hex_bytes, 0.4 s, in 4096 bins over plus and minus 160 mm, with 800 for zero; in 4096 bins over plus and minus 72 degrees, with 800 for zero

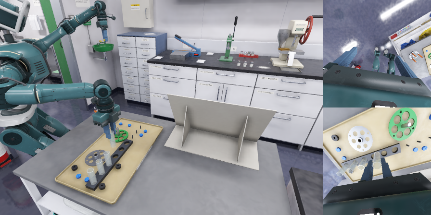R -225 469 613, 0 100 0, 46 0 89, 23. L -415 188 1381, 0 100 0, 38 0 -92, 110. Base. Camera 592, -1 49 87, 100 2 0

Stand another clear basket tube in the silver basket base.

B44ABE69A80080965AD78800800800800800800000800800800
